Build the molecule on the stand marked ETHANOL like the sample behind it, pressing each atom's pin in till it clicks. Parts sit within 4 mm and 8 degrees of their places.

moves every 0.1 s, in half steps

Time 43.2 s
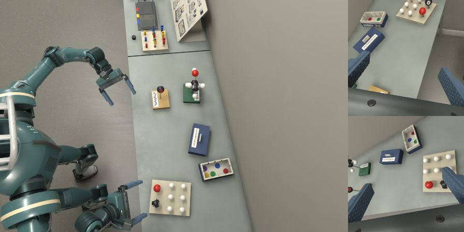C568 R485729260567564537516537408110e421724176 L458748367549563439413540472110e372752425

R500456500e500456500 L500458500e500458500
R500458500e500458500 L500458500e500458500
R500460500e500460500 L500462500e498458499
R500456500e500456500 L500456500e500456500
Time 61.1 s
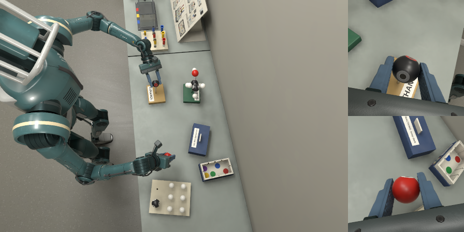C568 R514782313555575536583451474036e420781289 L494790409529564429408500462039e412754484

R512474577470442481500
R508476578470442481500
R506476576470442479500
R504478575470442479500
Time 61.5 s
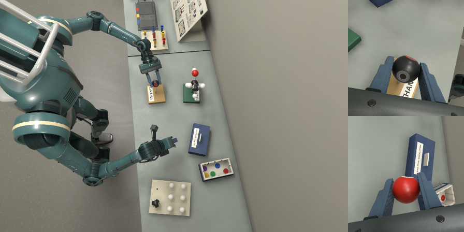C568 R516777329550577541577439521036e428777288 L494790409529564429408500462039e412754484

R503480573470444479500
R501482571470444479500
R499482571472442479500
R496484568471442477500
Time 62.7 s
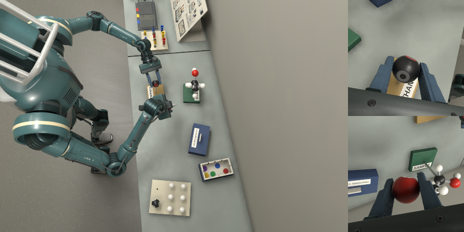C568 R511770370535585540466472590036e453761296 L494790409529564429408500462039e412754484

R478496555472442481500
R476494555472442481500
R473494554472440483500
R473496552472440483500
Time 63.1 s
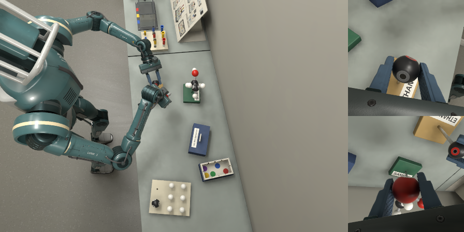C568 R507769381532588536433494574036e459755303 L494790409529564429408500462039e412754484

R471498550472440483500
R467498551475440484500
R464496549475438486500
R464496547475438486500
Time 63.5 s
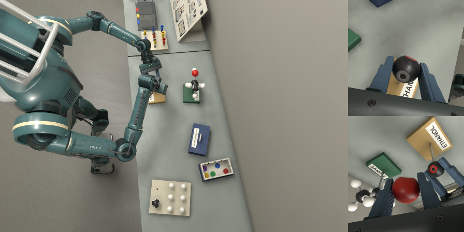C568 R500769392527591531407516533036e464749310 L494790409529564429408500462039e412754484

R462498546475438486500
R460498546475438488500
R461498542478444490500
R468496534482452491500
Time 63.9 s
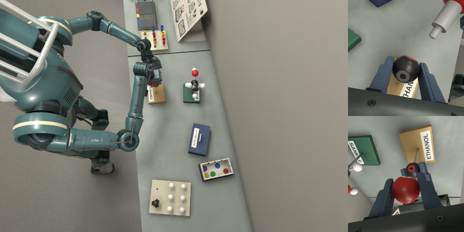C568 R492768402523594525404526487036e466743319 L494790409529564429408500462039e412754484

R476498525489466494500
R484498515493478497500
hold
R496500501498496500500
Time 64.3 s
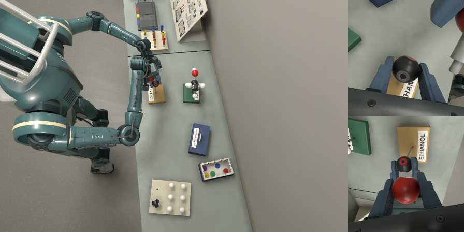C568 R489768405521595523409528468036e467740323 L494790409529564429408500462039e412754484

hold
hold
R507508493500500500490
R513520483500500500490
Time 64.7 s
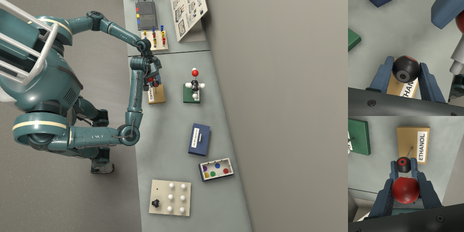C568 R489769405521595522409527468036e467740322 L494790409529564429408500462039e412754484

R523534471500500500490
R526542467
R529544468498500500500
R524542477
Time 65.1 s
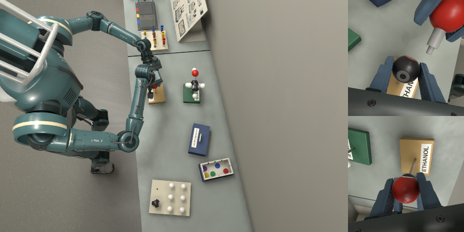C568 R494777399521595522409527467035e466744316 L494790409529564429408500462039e412754484

R516532489
R506520501
R503514508
R502512510
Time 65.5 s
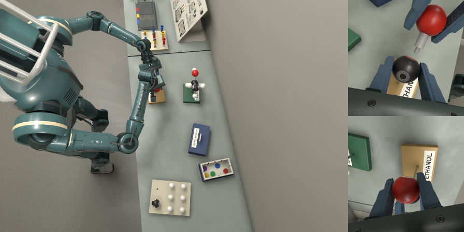C568 R497782398521595521409527467035e465745316 L494790409529564429408500462039e412754484

R502514510
R501512508
R501510508
R499508508
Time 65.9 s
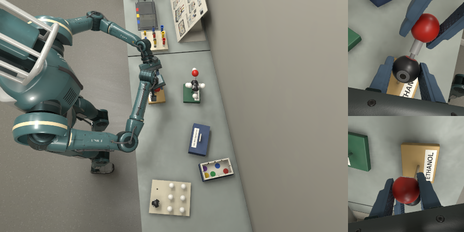C568 R497784400521595522409527467035e465746317 L494790409529564429408500462039e412754484

R499506506
R500502502500500500500
hold
hold
R499504504 L498500498
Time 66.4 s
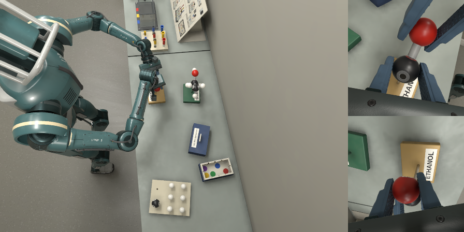C568 R497785401520595522409527467035e465746318 L494790409529564429408500462039e412754484

R498508511 L497504496
R497512515 L497506492
R495516519 L494508489
R496518523 L494508487
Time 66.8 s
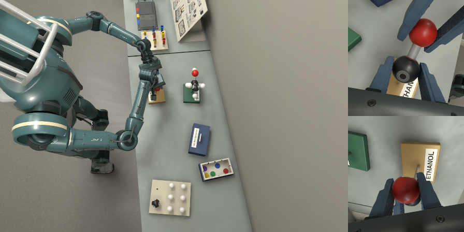C568 R497785401521596521409527468035e464746319 L494791409530564429408500461039e412754484

R496520525 L493510485
R496522525
hold
R496522525
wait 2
R498518521 L494508487
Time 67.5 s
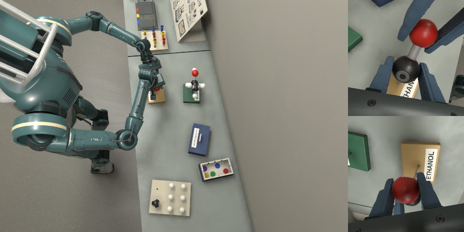C568 R497785401522596520409527468035e464746320 L494791409531564430408501460039e412754484

R499514514 L494506491
R498510509 L497504494
R499506504 L498504498
R500504500 L498502500
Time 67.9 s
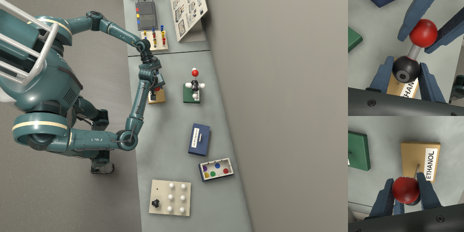C568 R497785401521595521409527468035e464746319 L494791409531564430408501460039e412754484

R500502498
hold
hold
R501500496
R501498494
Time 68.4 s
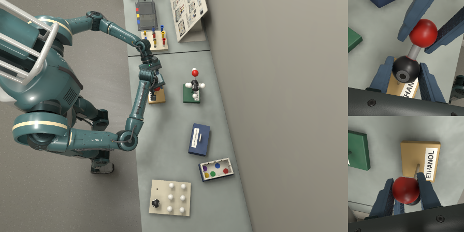C568 R497785401521595522409527468035e464746318 L494791409531564429408501461039e412754484

hold
R501498494
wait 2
R502500498
R502500500498498502516
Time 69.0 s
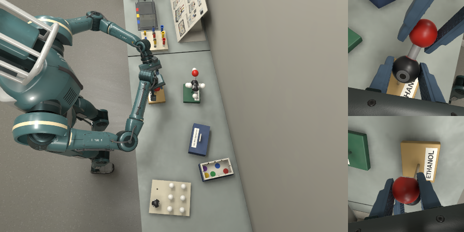C568 R497785401521595522409527468035e464747318 L494790409531564429408501461039e412754484

hold
R500500502
hold
hold
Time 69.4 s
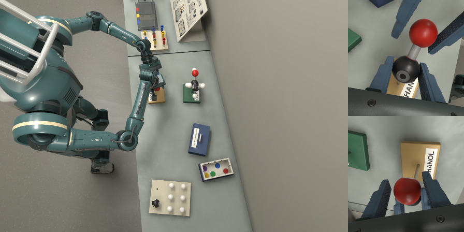C568 R497785401520596522409526467051e464746319 L494791409530564429408500462039e412754484

hold
R498492498
R497482496
R494470491
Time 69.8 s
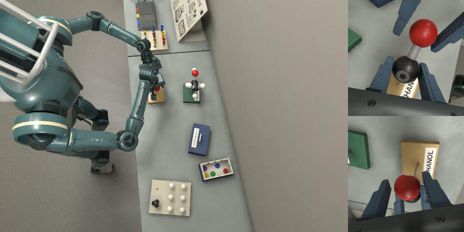C568 R497783401520596522409526467051e465746318 L494791409530564429408500462039e412754484

R493460485500498498489
R499458470497496494500
R509464452495494493500 L500504500500500502513
R523482427490490488500e507480440
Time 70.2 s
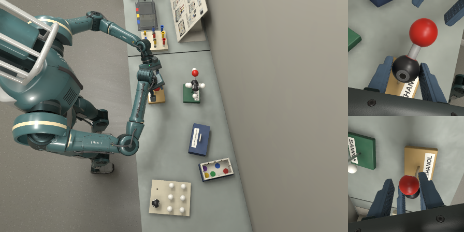C568 R497775393523595520412530463040e466743313 L494791409529564429408500461046e412754484

R534500408487484484500
R539516391484482481500
R541522383482480477500 L500496500
R540526377479480475500 L499494504
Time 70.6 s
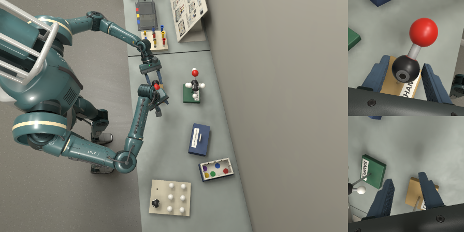C568 R505778370536593513423537448040e465741295 L494791409529564429408500462052e412754484

R536526375478480478500 L496490509
R530526375476480478500 L491482518
R526526375476480478500 L488472525500498500500
R524528374474480478500 L488458521500492500500
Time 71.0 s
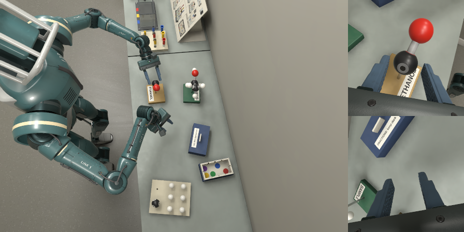C568 R511783344549587503438538432040e458738275 L492786413530564430408500460052e410751486

R518528375472480479500 L487446506500484500500
R512530376472480479500 L487436486500474500500
R507530375470480479500 L488436470500468500500
R501534374468482481500 L492448467500472500500
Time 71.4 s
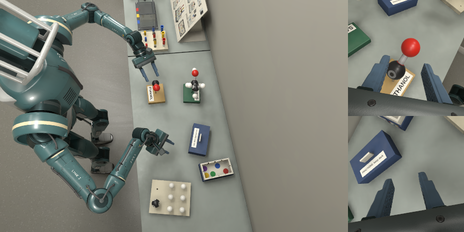C568 R513789322560580495452531418040e445735258 L490775410541565435416500446052e407747491

R497534374466482480500 L496466476498480500500
R492536377464482480500 L498484488498490500500
R487536382464484482500 L499494496500496500500
R482532393467486484500
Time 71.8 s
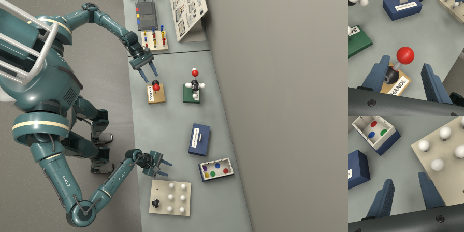C568 R511797293573567484468512406040e432732247 L489770407547564440421500438052e408746490

R483528410469488487500
R486520437478492490500
R491514461487496494500
R497504482493498497500
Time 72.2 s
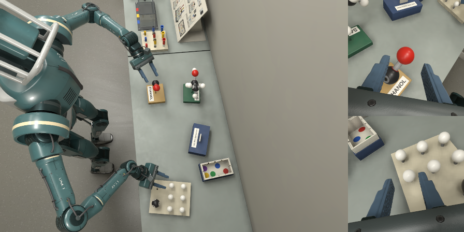C568 R509800281578559479473501404040e425730243 L489771407547564440421500439052e408746490

hold
R500500500
hold
R502502500 L500502500
R506508499 L503506495
R510514498 L506514491
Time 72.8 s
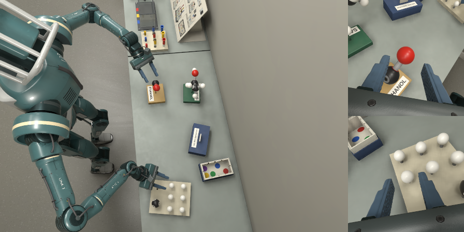C568 R509801281578559478473500404040e425730243 L489771407547564440421500439052e409747490

R518526497 L511526484
R527536493e523514514 L516534477
R531538492 L520536474
R531534492 L520532474
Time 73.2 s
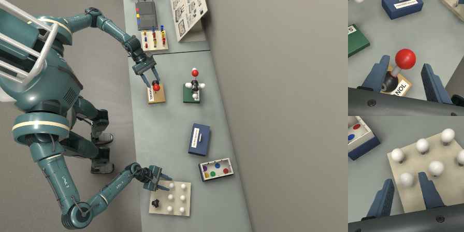C568 R514807280578559478473500404040e429733246 L492777403547564439421500439052e412751486

R523528494 L518526478
R519520494 L515522481
R515514495 L510516486
R509510496 L506510491
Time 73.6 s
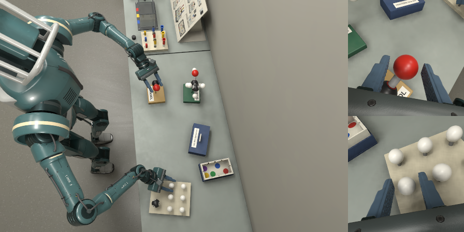C568 R519812278578559478473500404040e432736249 L496782399547564439421500439052e415754482

R504504499
hold
hold
R500500500500500500484 L500500500500500500460
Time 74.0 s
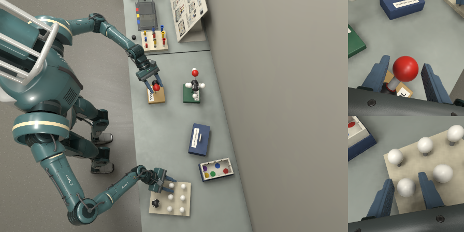C568 R519813278578559479473500404040e432736249 L496782398547564440421500439052e415755482

L500500500500500500460
L500500500500500500460
L500500500500500500462
hold
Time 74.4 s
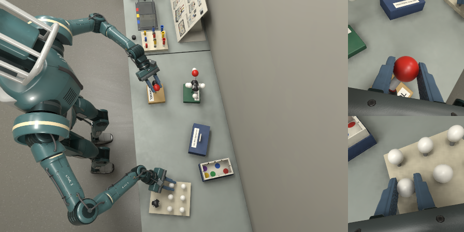C568 R519813278578559479473500404025e432736249 L496782398547564440421500439035e415755482

hold
R500498500 L498500500500502500500
R500492500 L498498500500504500500
R500478500 L496498499500512500500
R500462502 L490496500500522500500
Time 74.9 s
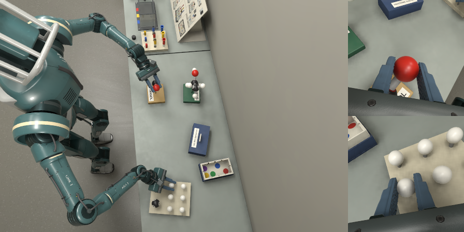C568 R519811278578559478473500404025e431735248 L495782398545564438419500442035e415754482

R502452512504500501500 L484496499500536500500
R503452526513500506500 L477496498500550500500
R503466552526500511500 L474496501500560500500
R502488579538500519500 L470496503500564500500
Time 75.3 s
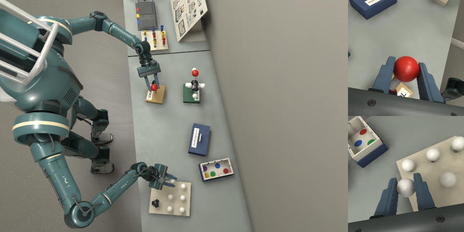C568 R520802284575564484473508404025e431731247 L491782398522564427404499470035e418752482

R501508604549502525500 L470496505500564500500
R495518619556504530500 L473496507500566498500
R491522626557506534500 L476498511500562498500
R487516628557506536500 L478498512500554498500
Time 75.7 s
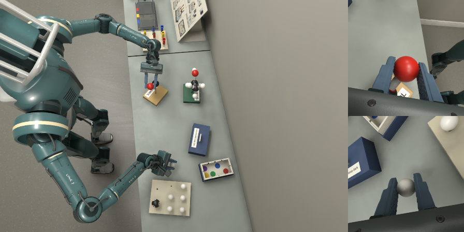C568 R519805307560579510466537413025e438733251 L486782400488564424401499516035e426751477

R481510630556508540500 L484500513502542498500
R479502628555508543500 L489500508500530498500
R477494628553506543500e542510543 L495500505502516500500
R475486629551506546500 L496498503502506500500
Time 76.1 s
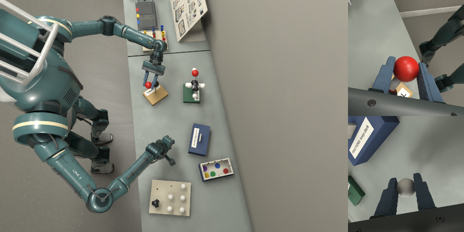C568 R515806334537584540448554434025e446736260 L483782402471564429407500538035e431749473

R474478627551504547500
R473472627550502550500
R472466623550498550500
R471458621548496550500
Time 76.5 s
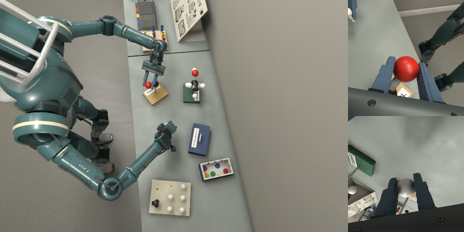C568 R510800360510573568429553454025e453743271 L483782402471564429407500538035e431749473

R473450617546492551500
R472446611546486551500
R473446596541482547500e522528587
R476450578536482542500e521516582
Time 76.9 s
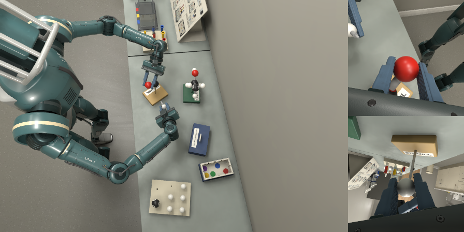C568 R505790383481546587416538461025e458751288 L483782402471564429407500538035e431749473

R481456554529484533500e515510568
R486470535518488523500
R491482518510494512500
hold
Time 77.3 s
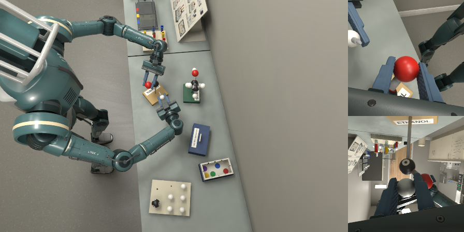C568 R502783391466528590413528459025e460752299 L483782402471564429407500538035e431749473

hold
hold
hold
R499514508498498500490
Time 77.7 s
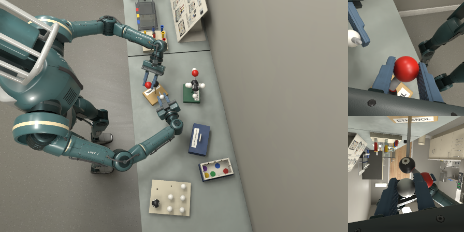C568 R502783391466528590413528459025e460753299 L483782402471564429407500538035e431749473

R499526516500498500490
R497542529500498498490
R496552535500498498500
R493552540500496500500
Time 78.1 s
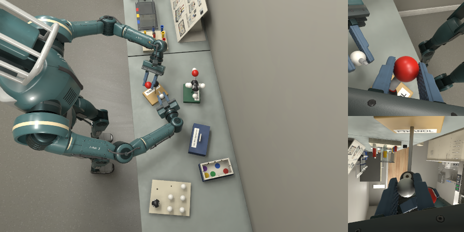C568 R501792397465528589414528457024e460755308 L483782402471564429407500538035e431749473

R495542538
R493526530
R494510521498500498500
R495502515
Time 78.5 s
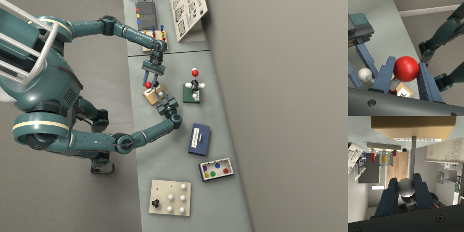C568 R500797403464528589415528456024e459755318 L483782402471564429407500538035e431749473

R494498513
R492500514
R492500514
R494496511
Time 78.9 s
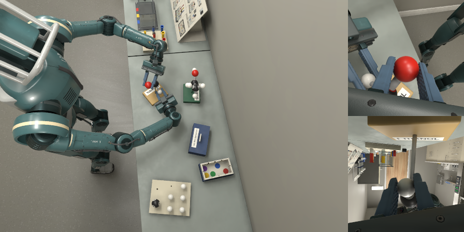C568 R499797406464529589415528456024e459756319 L483782402471564429407500538035e431749473

R496494509
R495494505
hold
hold
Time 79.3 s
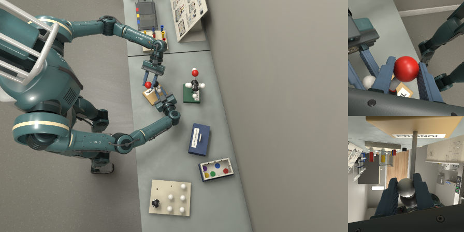C568 R498796407464529589415528456024e459756318 L483782402471564429407500538035e431749473

hold
R496496503 L504506499
R493492507 L506512497
R492490510 L509518494
R488486514 L513526494
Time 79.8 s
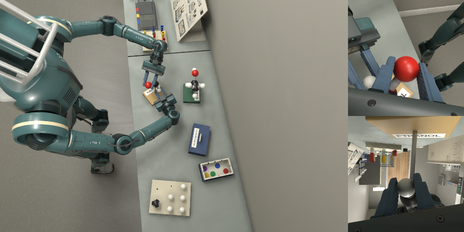C568 R498795407465530589414528457024e459756317 L483782402470564429407499538035e432749472

R485484519e504496497 L515530491
R482482524 L515536493
L515536493
hold
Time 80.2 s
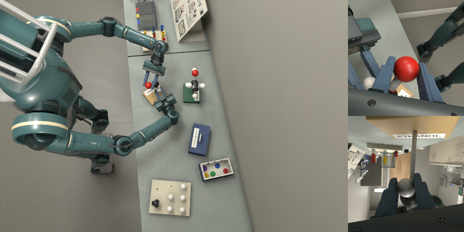C568 R498795407467531589414528458024e459755316 L483782401468562428408498539035e433749471

hold
R485488519 L513530496
R488492514 L510524498
R494496509 L504516501
R496500503 L502508502
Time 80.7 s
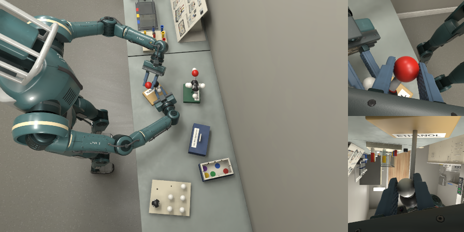C568 R498795407465529589414528457024e459756317 L483782402469562428408499539035e432749472

R500502500 L500504502
R501502496
L500502502
R503502495
hold
